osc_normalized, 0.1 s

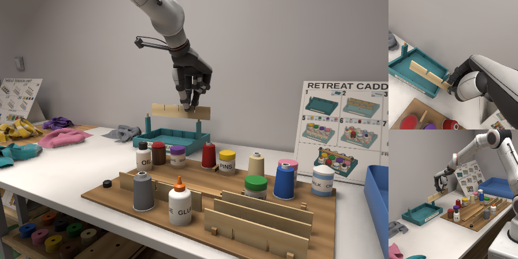R 741 -227 186, 6 -1 -100, 100 -6 6, 0, tips 21 57 176, 33 76 178, 9 76 177, -14 61 79, -31 59 72. Base. Camera -17 -573 298, 89 38 -23, 39 -92 -1

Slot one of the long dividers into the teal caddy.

[0.123, 0.078, 0.020, 0.000, 0.000, 0.000, 1.00, 0.000, 0.000, 0.000, 0.000, 0.000, 0.000, 0.000, 0.000, 0.000, 0.000, 0.000, 0.000, 0.000, 0.000, 0.000, 0.000, 0.000, 0.000]
